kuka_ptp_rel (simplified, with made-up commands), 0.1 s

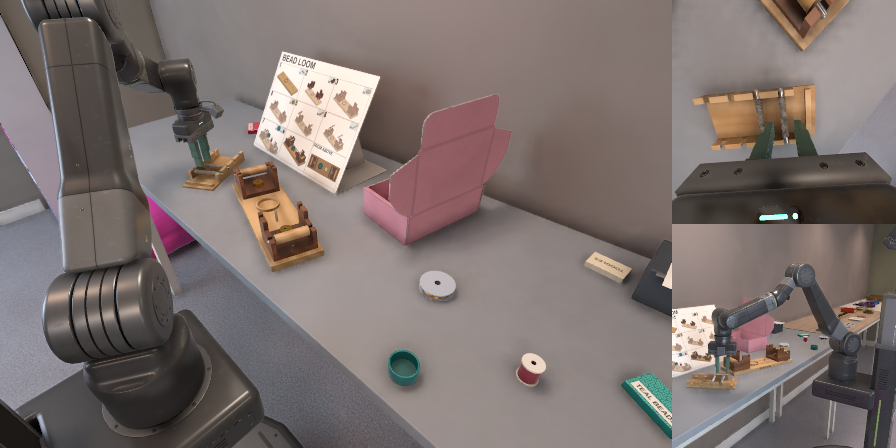R joints -60 49 62 0 68 120, 425 496 64, 0 0 -100, -86 -50 0, 28. Torso joints 387. Base. Camera 54 -440 514, 55 59 -59, 72 -70 -3

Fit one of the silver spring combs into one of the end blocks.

PTP_REL {A1 0.02, A2 0.19, A3 0.08, A4 0.00, A5 -0.27, A6 -0.02}
